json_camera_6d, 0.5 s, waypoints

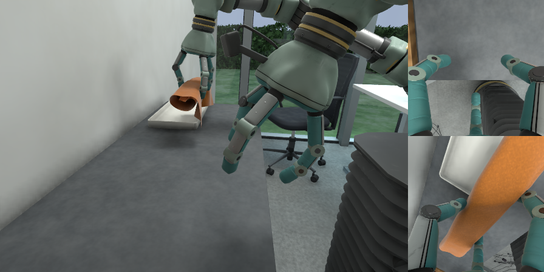R -36 -141 744, -21 90 37, 97 25 -6, 93, tips 0 -26 148, 56 40 146, -57 40 146. L 65 26 352, -41 83 38, -31 -52 80, 90, tips 0 53 147, 45 -27 147, -46 -27 147. Base. Camera 1060, 1 -93 -36
{"right": {"position": [-0.036, -0.141, 0.744], "rotation": [0.143, -0.349, 0.926, 0.967, 0.247, -0.057], "gripper": 0.093, "thumb": [0.000, -0.026, 0.148], "index": [0.056, 0.040, 0.146], "middle": [-0.057, 0.040, 0.146]}, "left": {"position": [0.065, 0.026, 0.352], "rotation": [-0.858, -0.208, -0.469, -0.308, -0.522, 0.795], "gripper": 0.090, "thumb": [0.000, 0.053, 0.147], "index": [0.045, -0.027, 0.147], "middle": [-0.046, -0.027, 0.147]}, "base": [0.000, 0.000, 0.000]}

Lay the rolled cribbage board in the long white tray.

{"right": {"position": [-0.083, -0.182, 0.840], "rotation": [0.139, -0.348, 0.927, 0.876, 0.480, 0.049], "gripper": 0.078, "thumb": [0.000, -0.011, 0.142], "index": [0.057, 0.032, 0.147], "middle": [-0.056, 0.033, 0.147]}, "left": {"position": [0.065, 0.026, 0.352], "rotation": [-0.858, -0.208, -0.469, -0.308, -0.522, 0.795], "gripper": 0.090, "thumb": [0.000, 0.053, 0.147], "index": [0.046, -0.027, 0.147], "middle": [-0.045, -0.027, 0.147]}, "base": [0.000, 0.000, 0.000]}
